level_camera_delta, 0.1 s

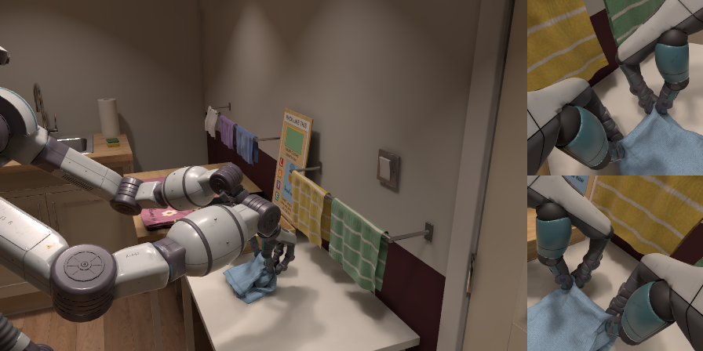R 20 660 1158, -17 98 13, 76 5 65, 0, tips 22 46 153, 29 64 155, 5 62 154. L -14 658 1247, -3 98 -19, -100 -3 0, 0, tips 20 -44 154, 26 -65 155, 6 -64 154. Base. Camera 1543, 0 31 95, 100 1 0

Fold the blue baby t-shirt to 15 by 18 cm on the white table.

R513512504499500500500t503529489i500477490m501491495 L513512505t504470488i503523490m501509495 B500500500
